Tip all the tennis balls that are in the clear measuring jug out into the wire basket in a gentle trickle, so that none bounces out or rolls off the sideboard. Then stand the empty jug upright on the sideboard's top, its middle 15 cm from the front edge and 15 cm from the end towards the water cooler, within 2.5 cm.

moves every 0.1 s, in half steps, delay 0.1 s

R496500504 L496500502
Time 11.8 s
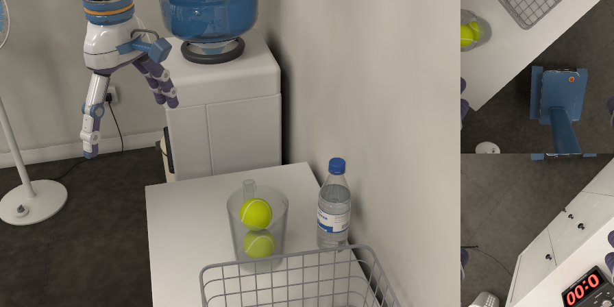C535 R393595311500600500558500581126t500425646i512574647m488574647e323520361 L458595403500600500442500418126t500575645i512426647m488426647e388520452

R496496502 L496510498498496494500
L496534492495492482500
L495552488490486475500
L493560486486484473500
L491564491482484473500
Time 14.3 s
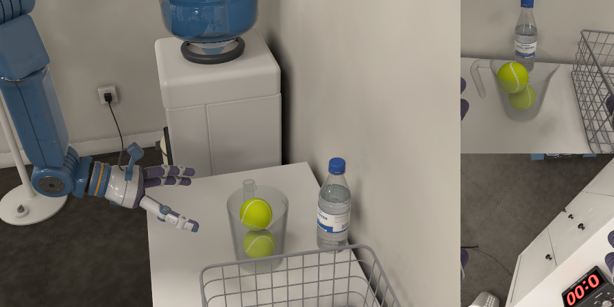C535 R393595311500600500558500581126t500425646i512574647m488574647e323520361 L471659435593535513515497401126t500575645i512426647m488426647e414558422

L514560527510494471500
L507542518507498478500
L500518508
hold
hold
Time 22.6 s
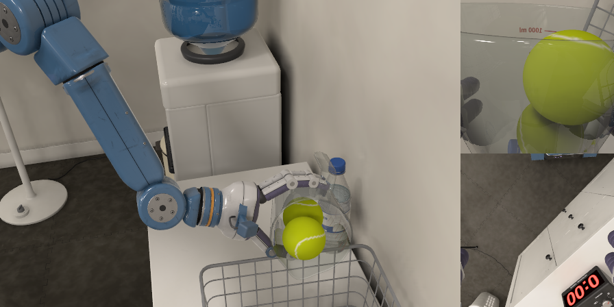C535 R393595311500600500558500581126t500425646i512574647m488574647e323520361 L520645404595529511474593475107t500564646i512439646m488440647e421561428

L494496504516506501500
L494496506514504501500
L496494504512504501500
L496496504510504501500
L496496504510502501500
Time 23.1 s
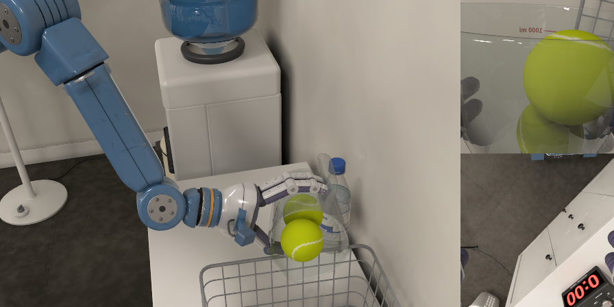C535 R393595311500600500558500581126t500425646i512574647m488574647e323520361 L520645404595529510472595489107t500564646i512439646m488440647e421561429

L494496504512502499500
L494496502512504499500
L494496504512504501500
L496496504510502501500
L496496504510502501500
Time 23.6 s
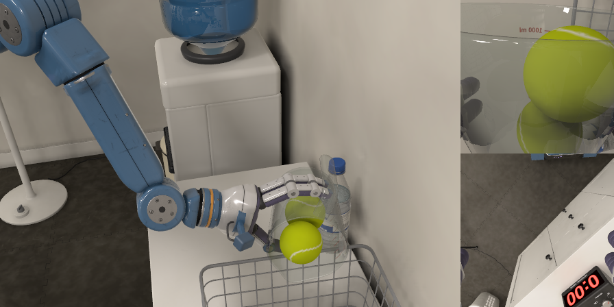C535 R393595311500600500558500581126t500425646i512574647m488574647e323520361 L520645404595529511471596499107t500564646i512439646m488440647e421561429

L494496504512504501500
L494496504512504501500
L494496504512504501500
L496496504510502501500
L496496504510502501500
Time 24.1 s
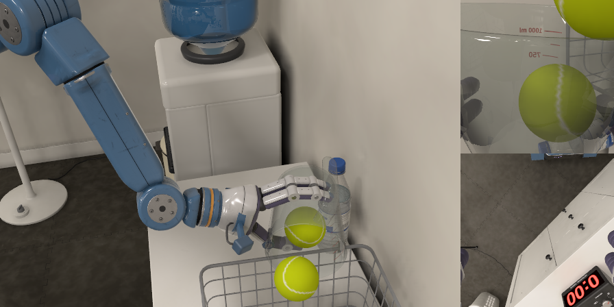C535 R393595311500600500558500581126t500425646i512574647m488574647e323520361 L520645404595529510470595510107t500564646i512439646m488440647e421561429

L496498504512504499500
L494498504510504499500
L494498504506502502500
hold
hold
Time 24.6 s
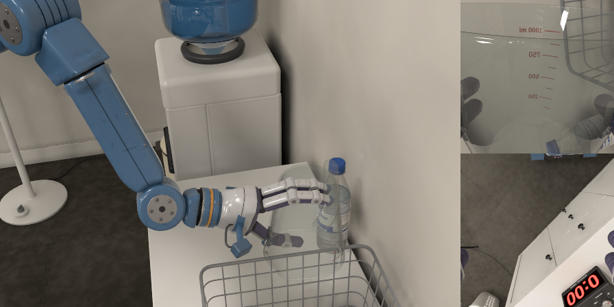C535 R393595311500600500558500581126t500425646i512574647m488574647e323520361 L520645404595529510469593518107t500564646i512439646m488440647e421561429

hold
hold
hold
L489488517492496498500
L480480531480492497500
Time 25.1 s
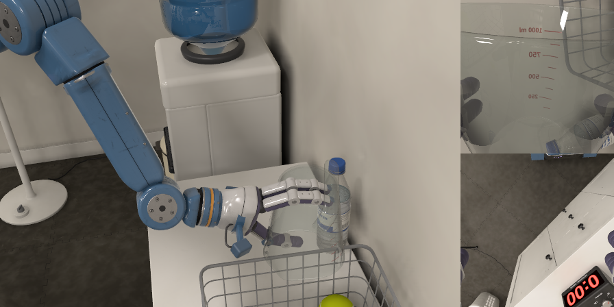C535 R393595311500600500558500581126t500425646i512574647m488574647e323520361 L520645404595529510469593518107t500564646i512439646m488440647e421560429

L473476546470490496500
L467478554466488494500
L464482562466486494500
L462490564464486494500
L462498564464486494500
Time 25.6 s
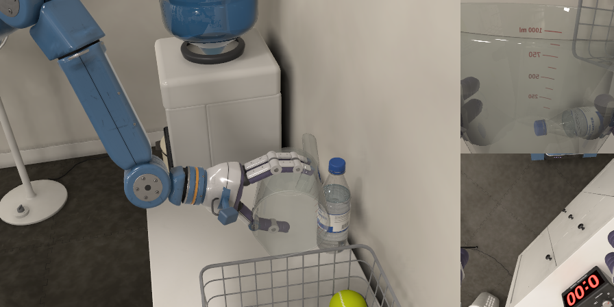C535 R393595311500600500558500581126t500425646i512574647m488574647e323520361 L513640416595528511473596488107t500564646i512439646m488440647e421551437

L462502566466484494500
L462506568466484494500i500525502m500521501
L460510569466484494500
L460514569465484492500
L462518568467484492500
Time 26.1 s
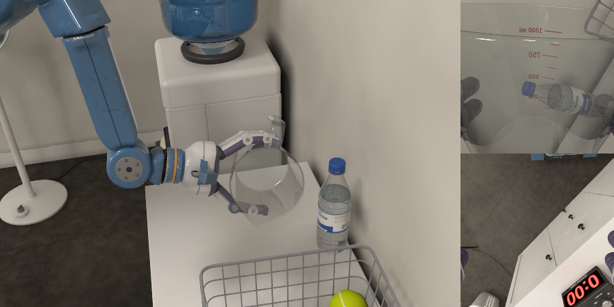C535 R393595311500600500558500581126t500425646i512574647m488574647e323520360 L502643434595527515483586452107t500564646i512439646m488440647e425549448

L460524569465484492500
L460526569465482492500
L464528564467482490500
L464530564467484490500
L466532562465484490500
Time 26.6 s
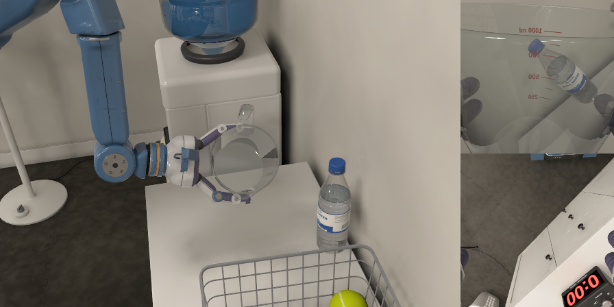C535 R393595311500600500558500581126t500425646i512574647m488574647e323520360 L494649449595525520497569428107t500564646i512439646m488440647e432556461

L468534558465484490500
L467536556467484490500
L469538552467484488500
L473538548467484488500
L475540546467486488500
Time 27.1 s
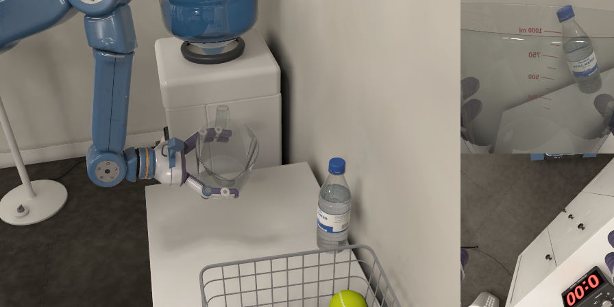C535 R393595311500600500558500581126t500425646i512574647m488574647e323520361 L486659462594523525513543411107t500564646i512439646m488440647e438568468

L479540541467486488500
L478544537467486488500
L480546531465486488500
L484548527467488488500
L487556523473490490500
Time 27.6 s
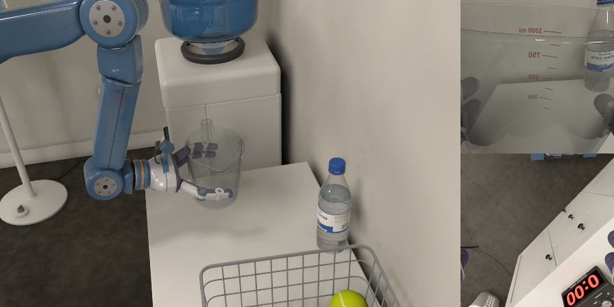C535 R393595311500600500558500581126t500425646i512574647m488574647e323520361 L481671471593521530528512405107t500563646i512439646m488440647e441581465

L487564519484494493500
L491558513492496498500
L495548508
L496532504
L496522502500500500500
